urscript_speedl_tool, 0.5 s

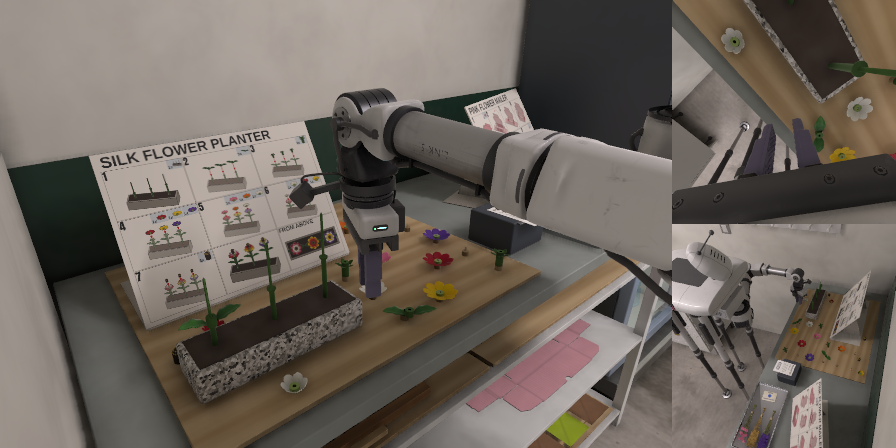R 36 316 520, 2 100 0, -19 0 98, 23. Base. Camera 443, -1 40 92, 100 4 0

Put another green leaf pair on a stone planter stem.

speedl(in_tool([-0.135, 0.097, 0.097, 0.00, 0.04, 0.31]), a=5)
rq_move(203)
set_base([0.000, 0.000, 0.000])
